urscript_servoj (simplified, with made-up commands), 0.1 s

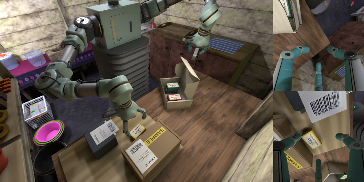R joints 67 49 -69 97 118 -111 -49, 503 -270 914, -2 13 -99, -64 76 11, 105, tips 0 -61 146, 52 30 147, -53 30 147. L joints 121 39 -128 104 145 -104 81, 439 284 1036, -22 22 -95, -97 6 24, 57, tips 0 37 147, 31 -18 146, -32 -18 146. Torso joints 396. Base. Camera 809 -439 1435, -60 42 -68, 62 78 -6
right: servoj([1.1770, 0.8556, -1.1964, 1.6963, 2.0586, -1.9425, -0.8485])
right: rq_move(66)
right: set_thumb([0.000, -0.061, 0.146])
right: set_index([0.052, 0.030, 0.147])
right: set_middle([-0.053, 0.030, 0.147])
left: servoj([2.1036, 0.6787, -2.2364, 1.8224, 2.5257, -1.8109, 1.4101])
left: rq_move(153)
left: set_thumb([0.000, 0.037, 0.147])
left: set_index([0.031, -0.018, 0.146])
left: set_middle([-0.032, -0.018, 0.146])
set_torso([0.396])
set_base([0.000, 0.000, 0.0000])

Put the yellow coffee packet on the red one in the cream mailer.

right: servoj([1.0941, 0.8342, -1.1835, 1.6695, 1.9640, -1.8791, -0.9083])
right: rq_move(68)
right: set_thumb([0.000, -0.060, 0.146])
right: set_index([0.053, 0.030, 0.147])
left: rq_move(152)
left: set_thumb([0.000, 0.037, 0.146])
left: set_index([0.032, -0.019, 0.146])
left: set_middle([-0.032, -0.018, 0.147])
set_base([0.000, 0.000, 0.0001])
